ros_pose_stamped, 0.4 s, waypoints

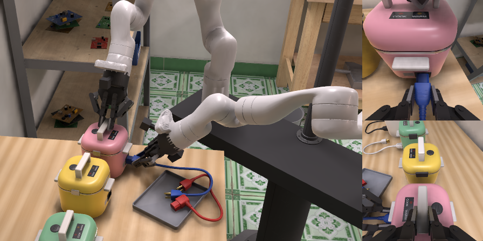R 541 -370 146, 59 27 -76, 43 -90 1, 15. L 502 -272 42, 31 -64 -70, -90 -43 0, 26. Camera 1289 468 979, -64 -49 -59, -63 77 4
right_pose: {position: {x: 0.5407, y: -0.3696, z: 0.1462}, orientation: {x: -0.916, y: -0.206, z: -0.337, w: 0.073}}
right_gripper: {position: 0.0154}
left_pose: {position: {x: 0.5020, y: -0.2721, z: 0.0419}, orientation: {x: 0.780, y: -0.493, z: 0.326, w: 0.203}}
left_gripper: {position: 0.0265}

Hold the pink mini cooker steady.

right_pose: {position: {x: 0.5398, y: -0.3666, z: 0.1304}, orientation: {x: -0.921, y: -0.200, z: -0.326, w: 0.077}}
right_gripper: {position: 0.0000}
left_pose: {position: {x: 0.5055, y: -0.2783, z: 0.0418}, orientation: {x: 0.779, y: -0.495, z: 0.329, w: 0.201}}
left_gripper: {position: 0.0004}
